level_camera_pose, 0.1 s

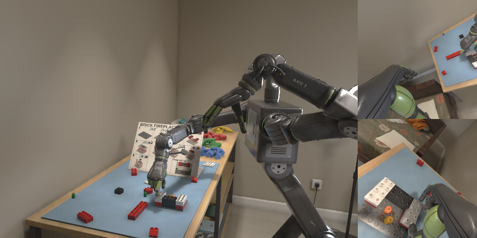R -65 545 1179, 2 100 9, -24 9 -97, 36, tips 15 12 111, 15 82 112, 6 44 70, -10 41 60, -22 40 55. L 149 182 862, 0 100 0, 100 0 -3, 96, tips 15 12 123, 21 -106 124, 4 -106 125, -13 -107 122, -28 -104 102. Base. Camera 1410, 1 18 98, 100 -3 0
R484636545502600509476509403036t500500500i500500500m500500500r500500500l500500500 L537546465500600500600500497096t500500500i500500500m500500500r500500500l500500500 B500500500

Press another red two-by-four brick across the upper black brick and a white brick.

Rm500500503r500499504l500500503
